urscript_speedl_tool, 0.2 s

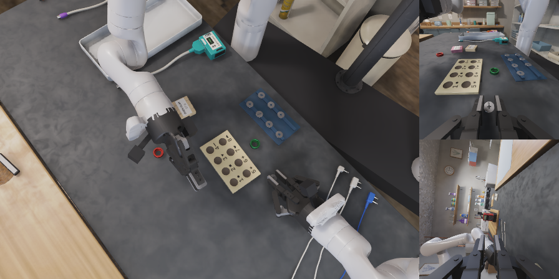R 8 671 178, 52 13 -84, -19 98 4, 15. L 214 798 205, -51 44 74, 83 0 56, 18. Camera 819, 5 93 36, 100 -6 0

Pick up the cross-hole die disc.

speedl(in_tool([-0.004, 0.001, 0.004, 0.00, 0.00, 0.00]), a=5) # right
rq_move(210) # right
speedl(in_tool([0.028, -0.003, -0.013, 0.00, 0.00, 0.00]), a=5) # left
rq_move(223) # left
